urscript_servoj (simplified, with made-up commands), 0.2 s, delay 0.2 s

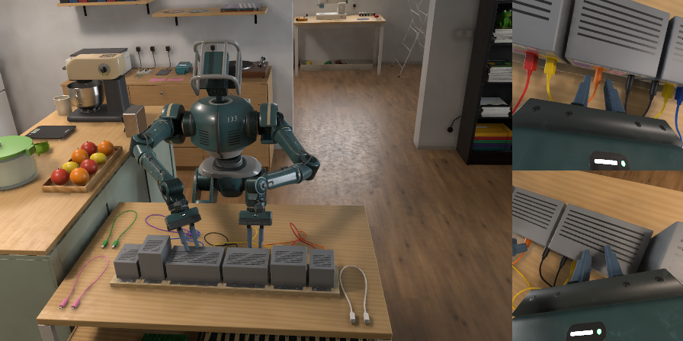R joints 95 10 -109 52 100 -41 11, 702 -12 106, 51 35 -79, 54 -84 -3, 25. L joints 70 31 -65 76 52 -77 39, 652 195 75, 48 -1 -88, -2 -100 0, 25. Torso joints 303. Base. Camera 1986 353 1020, -89 -10 -44, -9 100 -4
right: servoj([1.6610, 0.1659, -1.8949, 0.9070, 1.7455, -0.7228, 0.1864])
right: rq_move(196)
left: servoj([1.2282, 0.5410, -1.1292, 1.3293, 0.9121, -1.3468, 0.6777])
left: rq_move(197)
set_torso([0.303])
set_base([0.000, 0.000, 0.0000])

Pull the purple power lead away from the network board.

right: servoj([1.7571, 0.2520, -1.8862, 1.0755, 1.7491, -0.8362, 0.2378])
right: rq_move(217)
left: servoj([1.2851, 0.5907, -1.1001, 1.4573, 0.9600, -1.4657, 0.7203])
set_base([0.000, 0.000, -0.0002])
